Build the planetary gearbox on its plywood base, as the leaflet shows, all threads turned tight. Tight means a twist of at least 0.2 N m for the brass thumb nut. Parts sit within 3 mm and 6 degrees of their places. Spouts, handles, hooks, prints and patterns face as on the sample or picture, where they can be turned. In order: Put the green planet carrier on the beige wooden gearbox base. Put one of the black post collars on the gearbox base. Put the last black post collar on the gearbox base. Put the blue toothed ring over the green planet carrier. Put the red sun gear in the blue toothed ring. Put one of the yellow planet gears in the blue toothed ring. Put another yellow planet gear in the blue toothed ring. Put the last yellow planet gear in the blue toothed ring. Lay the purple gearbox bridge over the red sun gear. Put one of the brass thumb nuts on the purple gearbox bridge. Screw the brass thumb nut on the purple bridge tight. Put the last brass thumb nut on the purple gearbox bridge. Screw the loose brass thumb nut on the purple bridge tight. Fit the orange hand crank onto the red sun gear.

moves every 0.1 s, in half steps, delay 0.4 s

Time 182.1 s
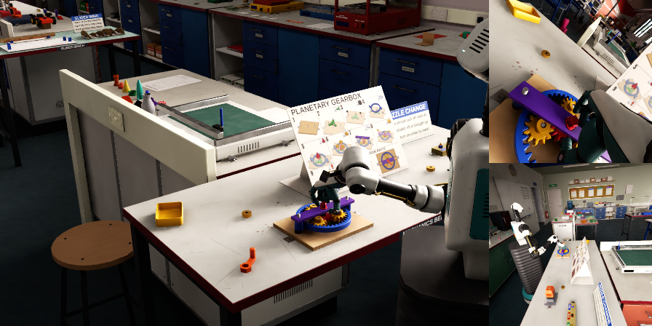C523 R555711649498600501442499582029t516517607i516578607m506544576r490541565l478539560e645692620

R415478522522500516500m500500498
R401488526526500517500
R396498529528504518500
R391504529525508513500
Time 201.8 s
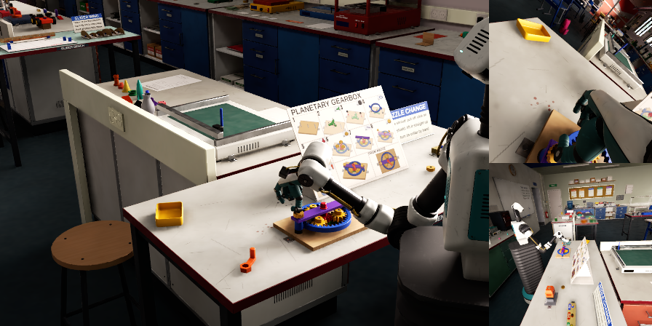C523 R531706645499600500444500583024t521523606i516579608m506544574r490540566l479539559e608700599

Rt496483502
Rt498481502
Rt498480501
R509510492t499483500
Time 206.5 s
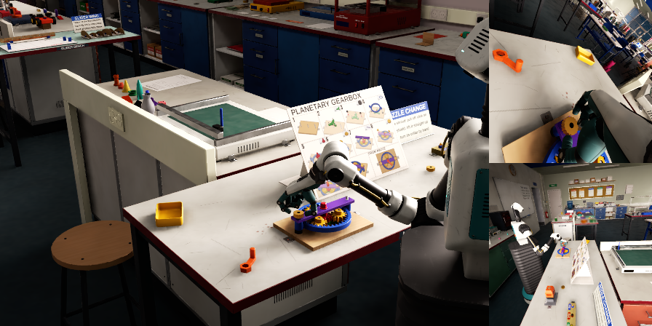C523 R534707635500600500406500534023t516521607i517573608m506544574r490540566l479539559e623699610

Ri501495500
Ri501495500
Rt500504499i500496498m500500499
Rt501513496i502489494m500500497r500500497l500500498
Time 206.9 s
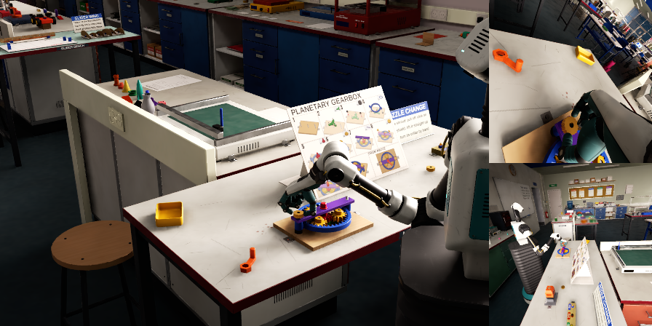C523 R534707635500600500406500534019t517523607i517568608m506544574r490540566l479539559e623699610

Rt502520493i503483490l501500497
Rt502521492i504482489m500500497r500500497
Ri504481490m500500497r500500497l501501497
Ri504480489m500500497r500500497
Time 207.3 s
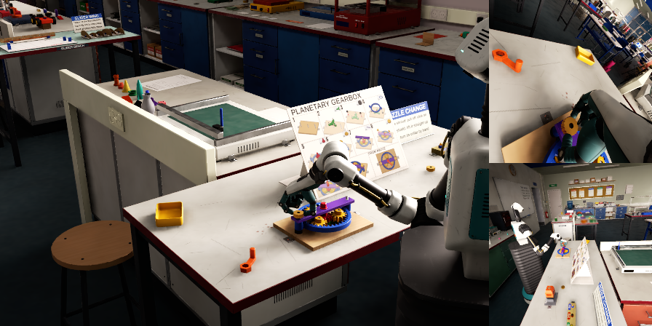C523 R534707635501600500406501534016t517523606i518565607m506544573r490540566l478539559e623699610

Rm500500497r500500497l500500498
Rt501515494i503484492m500500497r500500497l500500498
R499498497499502502500t501510496i502488494m500500497l500500498
R499498497500514500500m500500497r500501497l500501498
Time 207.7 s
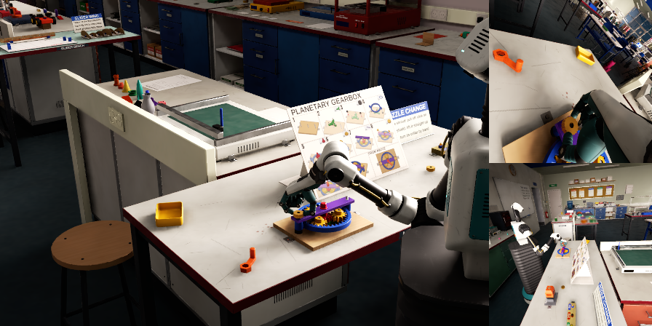C523 R534707635501600500406500534015t517525607i517566608m506544569r490540561l479540555e623699610

R501498498500526500500t501512495i502487493m500500497l500501498
R499498497500532500500t501514494i502485492m500500497
R499498497500534500500t503516493i503483491m500501498r499501499l500501499
R499498497502536501500t504518492i504481490
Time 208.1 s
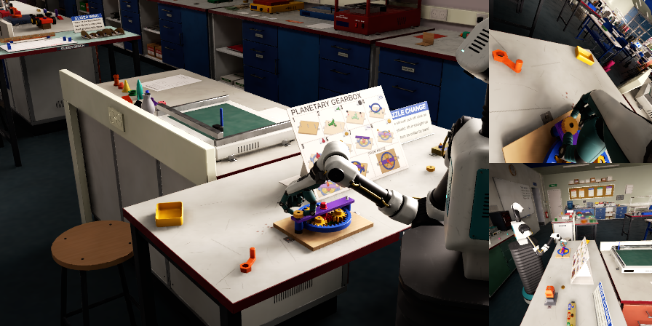C523 R534707635500600500407500538015t516525607i518566608m506544566r490540558l479540553e623699609

R499498497502536501500t506520491i504479488r500501499
R499498496500536500500t506521490i503479487r500502499
R499498497501534498500t507521490
R499498497500526500500
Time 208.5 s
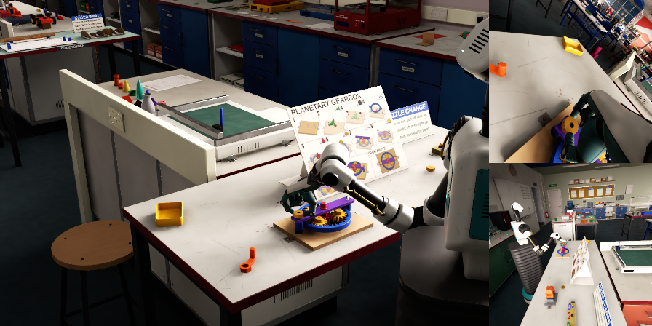C523 R534707635500600500421500561015t513526607i518565608m506545563r490541557l478542551e617703599

R499498497500518500500
R501498498500514500500
R501498498500512500500
R501498498500512500500
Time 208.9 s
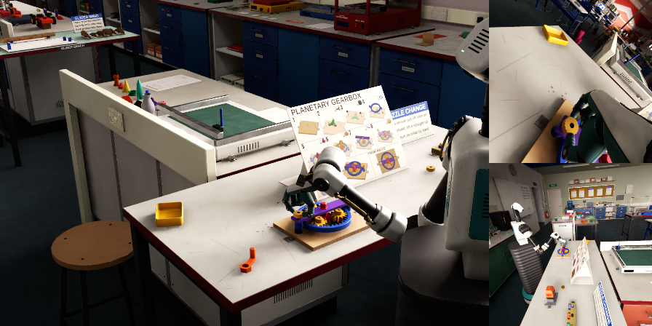C523 R534707635500600500434500575015t512526607i518566608m506545563r490543556l478542551e611704591

R499498497500514500500t510521489
R501498498500514500500
R501498498500512500500
R501498498501512498500
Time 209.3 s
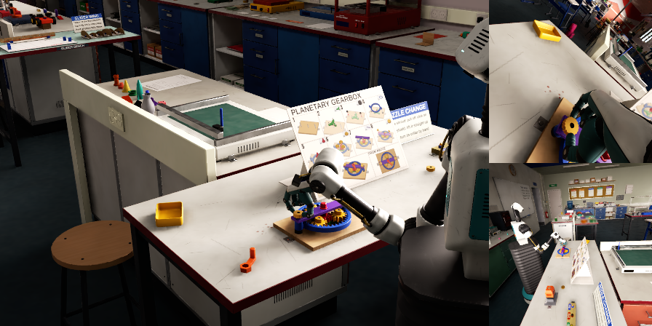C523 R534707635500600500440500580015t511526607i518566608m506545563r490543556l478542551e609704589

R499498497501514498500
R501498498500498500500
hold
hold
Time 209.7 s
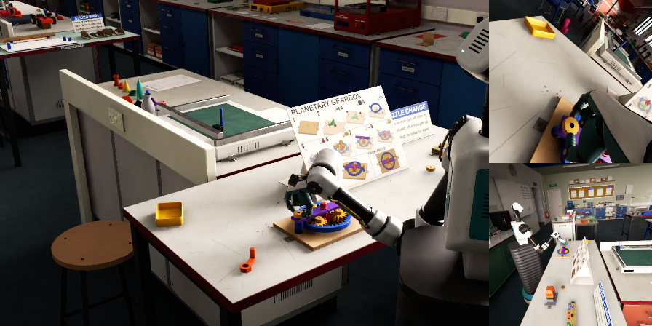C523 R534707635500600500446500584015t512526607i518566608m506545563r490543556l478542551e607704587

hold
hold
R499498497500514500500t510521489i504479488
R499498496500524500500
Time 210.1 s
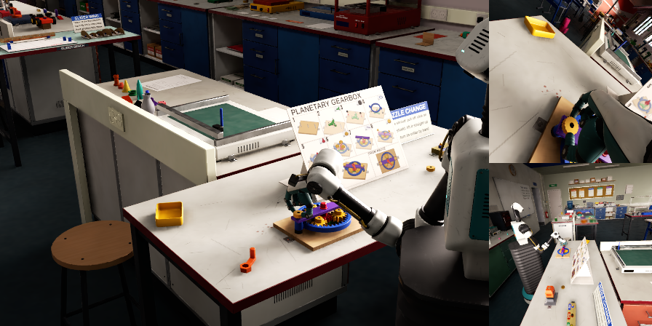C523 R534707635500600500444500583015t513526607i518566608m506545563r490543556l478542551e608704588

R499498496500520500500
hold
hold
R501498496500498500500t508517493i503484492
R503498499500496500500t503506498i501494498
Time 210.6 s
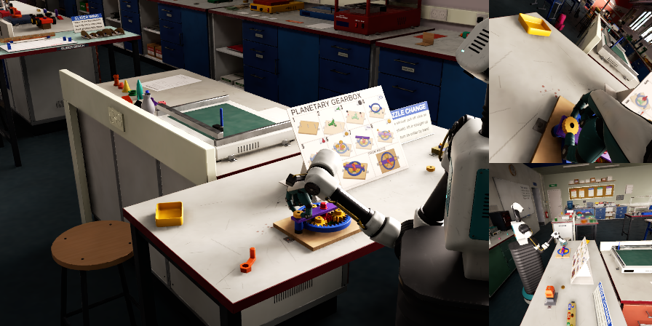C523 R534707635500600500452500588015t513526607i517566608m506545563r490543556l478542551e605703585

R503498499500496500500t500499500i500501500
R503498499502496501500t499496500i500503500
R501498498t499494501i499505500
Rt501492500i499508499m500499505r500498503l501498502
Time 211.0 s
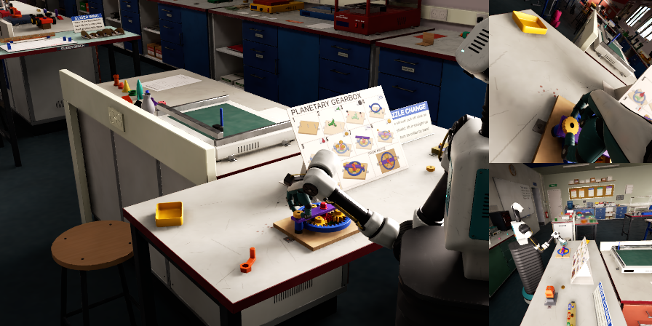C523 R534707635500600500451500587015t514526607i517566609m506545563r490543556l478542551e606704586

Rt502497499i499506499m500499506r500497504l501497503
Rt503500499i500503499m500500506r500499505l500499504
Rm500500506r500499503l500499503
Ri500499500m500500505r500500502
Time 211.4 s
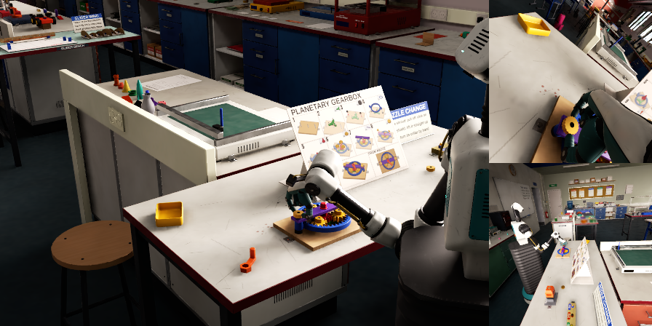C523 R534707635500600500449500586023t513520608i517571608m506545564r490543556l478541551e607704586

Rt501501500m500499504r500500502l500500502
R501496496m500500502r500500502l501500502
Rr500500502
Rr500500502l501500502
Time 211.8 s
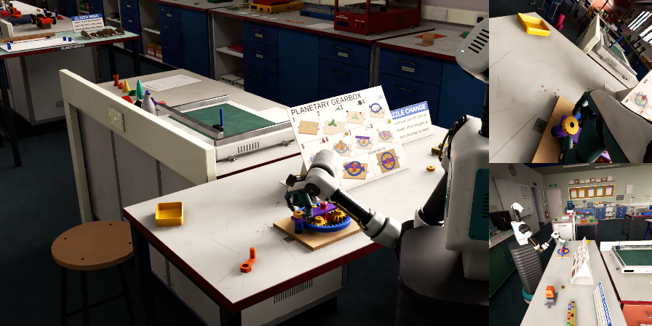C523 R534707635500600500450500586025t516519607i516574608m506544571r490541561l478539555e607704586

Rr500500502l500500502
Rr500500502
R501488498t500496500i500503500
R501468498
R505454510506500502500
R515458532517500506500
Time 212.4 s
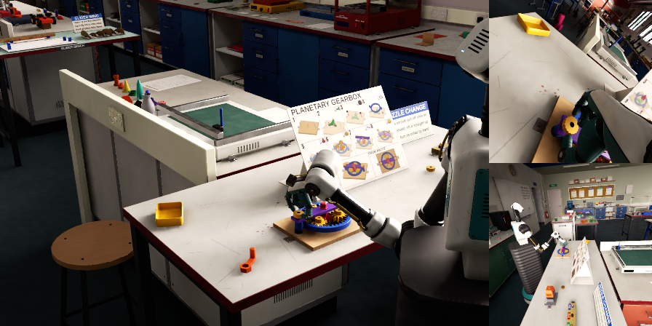C523 R534707635500600500450500586024t516520607i516574608m506544574r490541565l479539559e607704586

R523470552526500511500
R529478564533500515500
R530480569535500516500
R530480569535500516500
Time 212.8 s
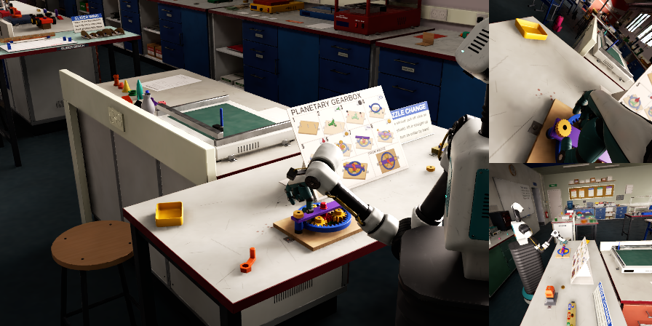C523 R535700638498600505450494586029t516517607i516576608m506544574r490541565l479539559e606703589

R528478568535500516500
R528476568535500516500
R528476568535502516500
R528476568535502516500
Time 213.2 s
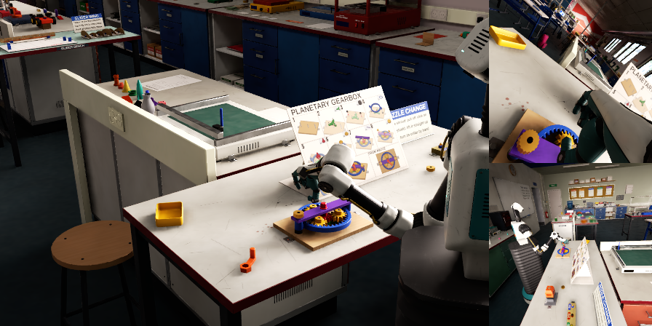C523 R541696653488595529452469582029t516517607i516576608m506544574r490541566l479539559e622703600

R527478564533502515500
R523478558531500514500
R518482548525500513500
R513486538520500509500
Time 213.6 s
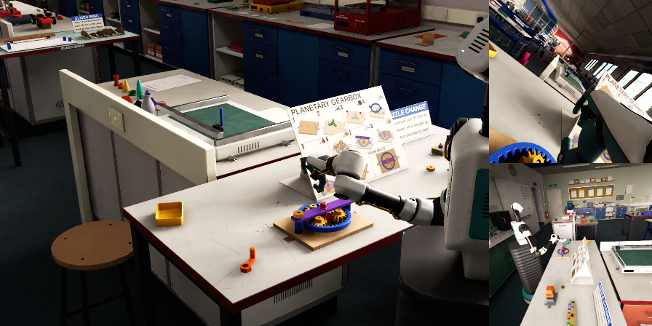C523 R547692669478583551457445572029t516517607i516576608m506544574r490541566l479539559e641696615

R509490524513502506500
R503494509
hold
hold
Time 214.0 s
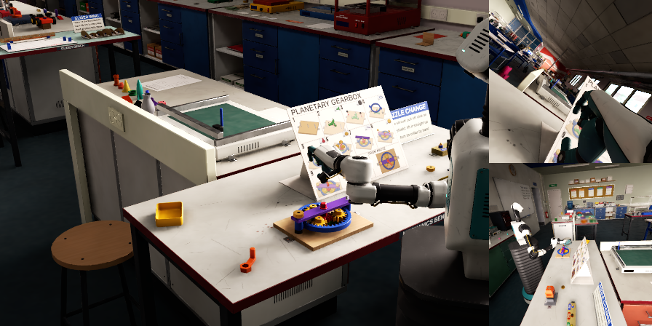C523 R551688681472570565462429560029t516517607i516576608m506544574r490541566l479539559e653684626

hold
hold
hold
R496498499
hold
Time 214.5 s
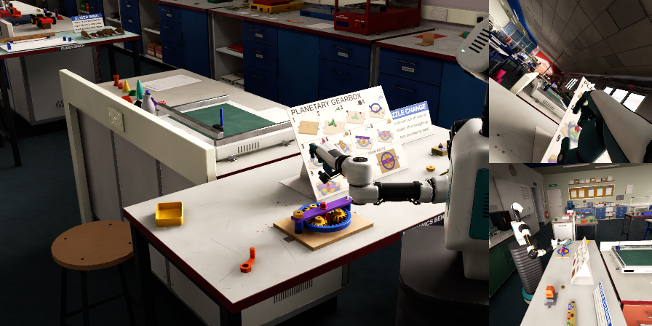C523 R551687682471568567464427558029t516517607i516576608m506544574r490541566l479539559e653683627

hold
hold
B500499496
B500496484
B499491466
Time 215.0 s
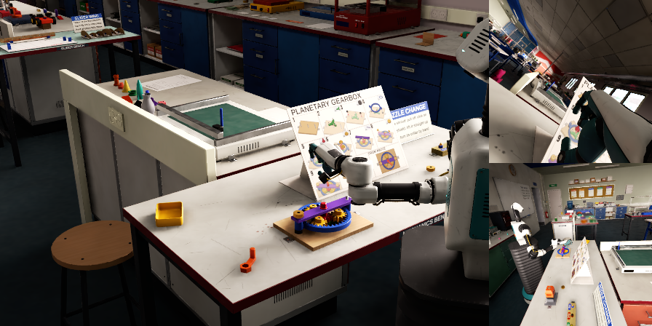C523 R551687682471568567464427559029t516517607i516576608m506544574r490541566l479539559e653683627

R502498501 B498487450
B498484440
B498482433
R499496496502500501500 B498482434
B498484439
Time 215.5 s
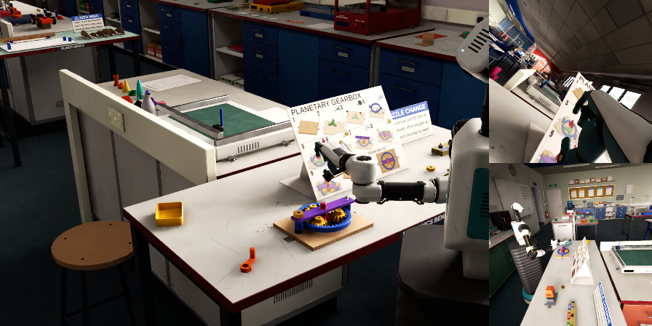C523 R562687689476568569468427561029t516517607i516576608m506544574r490541566l479539559e663683627

B499487450
B499491464
B499495481
R496496499
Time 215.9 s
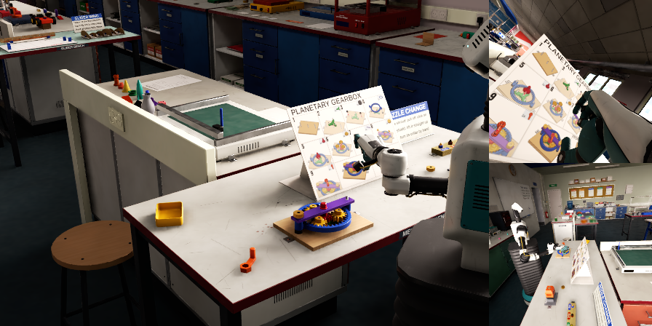C523 R598688705489568572480427566029t516517607i516576608m506544574r490541566l479539559e685683624

hold
hold
hold
hold
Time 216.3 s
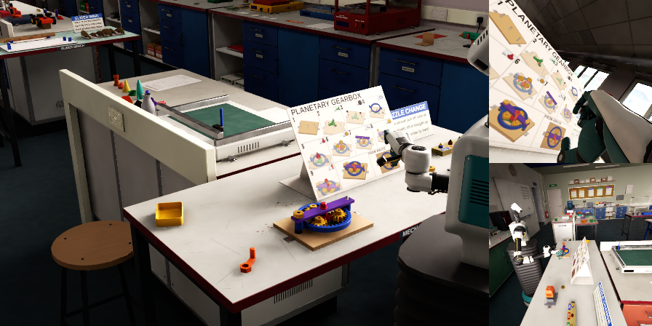C523 R616687709496568573486427567029t516517607i516576608m506544574r490541566l479539559e692684622

hold
hold
hold
R506504513494502498500
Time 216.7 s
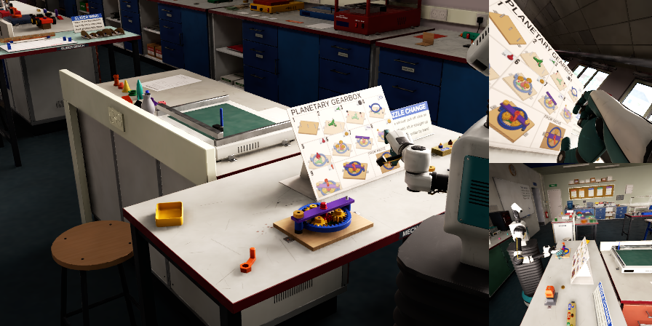C523 R615687709496568573486427567029t516517607i516576608m506544574r490541566l479539559e692683622

R515510530487504496500
R527518547481506494500
R536524558475506492500
R543528567471508492500
